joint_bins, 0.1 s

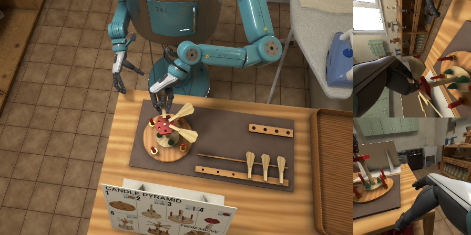R joints -28 0 -3 144 6 -49 52, 367 -168 86, 46 59 -66, 81 -58 4, 96, tips 15 -12 123, 21 106 124, 4 106 125. L joints 74 24 -70 113 30 -66 -8, 547 -6 227, 72 12 -68, -21 98 -5, 1, tips 15 -34 124, 16 -57 126, 7 -44 65. Torso joints 302. Base. Camera 852 85 1034, -33 -5 -94, -7 100 -3

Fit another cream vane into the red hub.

128 128 128 128 128 128 128 255 128 128 128 128 128 128 128 128 128 128 128 127 127 128 130 127 0 128 128 128 128 128 128 128 128 128 128 128 128 128
